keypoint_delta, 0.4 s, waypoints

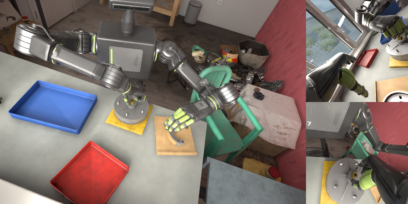R 10 619 522, 0 100 0, 79 -1 61, 17, tips 15 24 124, 15 69 125, 7 44 74, -10 40 66, -21 39 60. L 189 561 372, -37 88 -30, 83 46 32, 96, tips 15 12 123, 21 -106 124, 4 -106 125, -13 -107 122, -28 -104 102. Base. Camera 733, 13 76 64, 99 -16 0

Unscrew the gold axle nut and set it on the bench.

R499500501507500503494500496t500504500i500496500m500500500r500500500l500500500 L500500500 B500500500
